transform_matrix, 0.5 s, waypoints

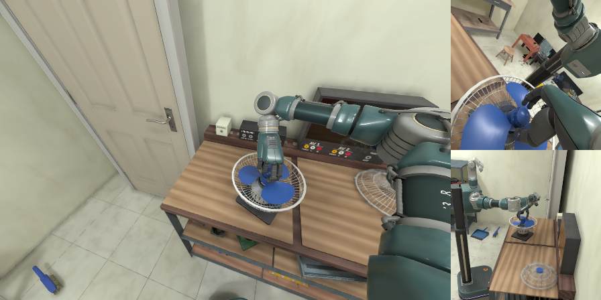R 448 -212 190, 0 1 -100, -100 9 0, 47, tips 15 15 124, 24 77 125, 6 78 125, -10 41 66, -21 39 59. Base. Camera 137 -16 593, 74 -10 -67, -14 -99 0
matrix: -0.090 -0.996 -0.001 0.448 -0.996 0.090 0.013 -0.212 -0.013 0.002 -1.000 0.190; gripper: 0.047; thumb: 0.015 0.015 0.124; index: 0.024 0.077 0.125; middle: 0.006 0.078 0.125; ring: -0.010 0.041 0.066; little: -0.021 0.039 0.059
base: 0.000 0.000 0.000

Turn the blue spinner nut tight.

matrix: 0.369 -0.929 0.000 0.449 -0.929 -0.369 0.004 -0.213 -0.004 -0.001 -1.000 0.191; gripper: 0.031; thumb: 0.015 0.023 0.124; index: 0.024 0.069 0.125; middle: 0.006 0.068 0.125; ring: -0.010 0.040 0.065; little: -0.022 0.039 0.059
